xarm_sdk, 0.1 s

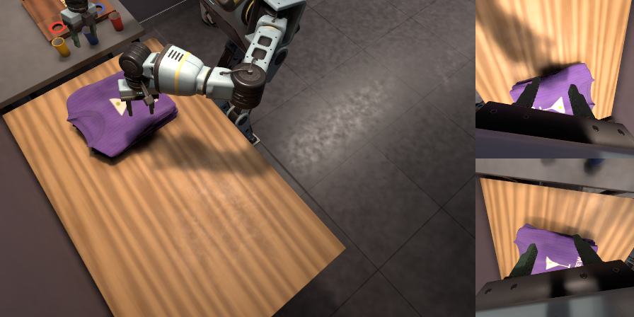R 563 -190 245, 22 1 -97, -91 -36 -21, 70. L 566 210 247, 22 0 -98, 90 -38 20, 55. Base. Camera 689 856 1114, -28 -33 -90, -79 62 1
right.set_servo_cartesian([563.2, -189.6, 244.9, -167.6, -4.0, -69.3])
right.set_gripper_position(538)
left.set_servo_cartesian([565.9, 210.0, 247.2, 168.2, -5.0, 68.3])
left.set_gripper_position(424)
base.move(0.0, 0.0, 0.0)

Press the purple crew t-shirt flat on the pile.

right.set_servo_cartesian([563.3, -189.6, 228.9, -167.6, -4.0, -69.3])
left.set_servo_cartesian([565.9, 210.0, 230.2, 168.2, -5.0, 68.3])
